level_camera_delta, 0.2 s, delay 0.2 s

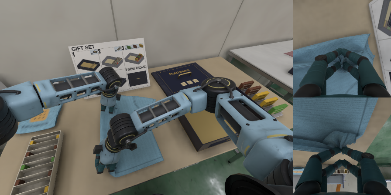R -166 505 143, -46 88 -15, 29 -1 -96, 0, tips 18 -11 128, 19 5 126, -19 5 127, -19 -5 127. L -193 484 395, -27 95 17, 3 -17 98, 0, tips 19 3 130, 19 -5 132, -19 -9 128, -19 8 128. Base. Head -17 46. Camera 553, 0 72 69, 100 0 0

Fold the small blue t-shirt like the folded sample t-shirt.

R508510501500500502500t500523487i500470478m500470477r500530477 L519524505501510502500t500471479i500543461m500535473r500465473 B500500500
